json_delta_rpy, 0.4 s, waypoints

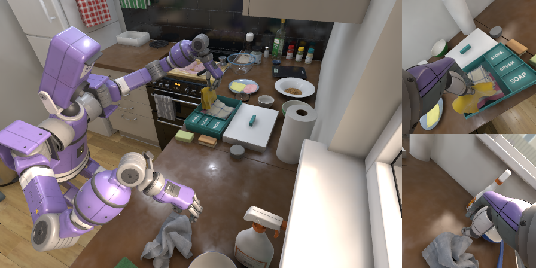R 641 -209 133, 9 1 -100, 99 9 9, 29, tips 15 25 125, 21 69 125, 4 69 125, -13 69 122. L 539 460 161, -23 5 -97, -95 20 23, 0, tips 16 -40 126, 22 -52 126, 7 -50 126, -13 -47 122. Base. Camera 815 -534 754, -25 71 -66, 96 29 -5

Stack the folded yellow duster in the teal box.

{"right": {"position": {"x": 0.0, "y": 0.1, "z": 0.1}, "thumb": {"thumb_x": 0.1, "thumb_y": -0.7, "thumb_z": 0.4}, "index": {"index_x": 0.3, "index_y": 0.7, "index_z": 0.0}, "middle": {"middle_x": 0.0, "middle_y": 0.7, "middle_z": 0.5}, "ring": {"ring_x": 0.4, "ring_y": 0.1, "ring_z": 0.2}}, "left": {"position": {"x": 51.1, "y": -9.6, "z": -65.1}, "rotation": {"roll": 0.0, "pitch": -1.8, "yaw": -0.1}, "thumb": {"thumb_x": 4.1, "thumb_y": -43.5, "thumb_z": -24.2}, "index": {"index_x": -4.1, "index_y": 26.6, "index_z": -13.2}, "middle": {"middle_x": -2.0, "middle_y": 13.2, "middle_z": -7.6}, "ring": {"ring_x": 0.0, "ring_y": 0.1, "ring_z": 0.0}}, "base": {"forward": -0.1, "left": 0.0, "turn_left": 0.0}}
